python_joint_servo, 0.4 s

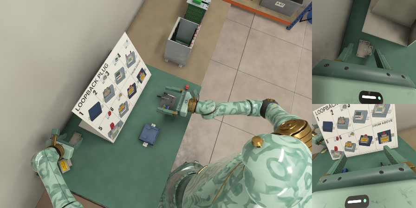R joints 27 40 -55 117 -8 -35 -109, 503 -72 114, 81 54 -21, 54 -84 -8, 110. L joints 61 48 -58 55 123 -72 132, 608 372 46, 33 -50 -80, -84 -54 -1, 64. Torso joints 333. Base. Camera 251 279 1075, 24 -29 -93, -61 -79 9
right.servo_j([0.474, 0.690, -0.953, 2.050, -0.140, -0.603, -1.905])
right.gripper.move(0.110)
left.servo_j([1.068, 0.843, -1.008, 0.957, 2.148, -1.259, 2.311])
left.gripper.move(0.064)
torso.move(0.333)
base.move(0.000, 0.000, 0.000)

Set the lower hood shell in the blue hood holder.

right.servo_j([0.374, 0.686, -0.973, 2.052, -0.015, -0.784, -2.035])
left.servo_j([1.068, 0.842, -1.008, 0.956, 2.148, -1.259, 2.310])
